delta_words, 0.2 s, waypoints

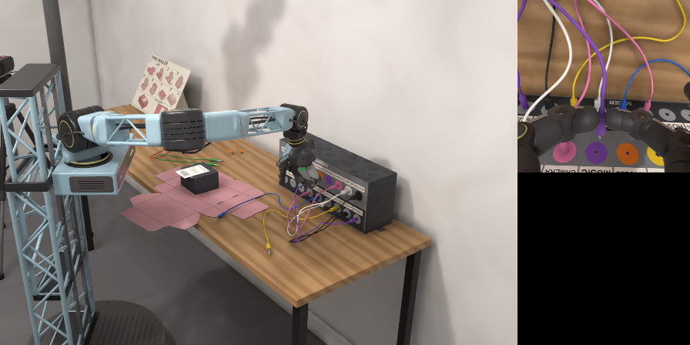R 165 961 1978, 20 96 18, -61 -2 79, 4, tips 0 -17 158, 30 96 176, 0 11 161, -30 95 176. Base. Camera 1112, 0 42 91, 100 0 0

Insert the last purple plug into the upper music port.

R right 11 down 5 away 7 tipaway 0 close 4t500512493i500500500m500482489r500500500 B500500500
